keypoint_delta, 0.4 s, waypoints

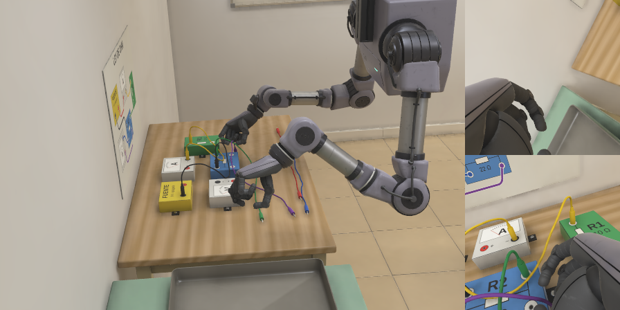R -49 852 1897, -19 71 -67, -88 17 44, 11, tips 15 28 108, 22 64 110, 5 44 74, -11 40 66, -27 38 59. L -3 713 1217, -19 90 -38, 97 12 -21, 10, tips 15 -29 108, 22 -64 109, 5 -44 74, -11 -40 66, -27 -38 59. Base. Camera 918, -2 42 91, 100 6 0

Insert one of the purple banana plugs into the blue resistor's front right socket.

R505481500511555577520548577t500500500i500499500m500500500r500500500l500500500 L500500500504501499496500501t499501500i500499500m500500500r500500499l500500500 B500500500
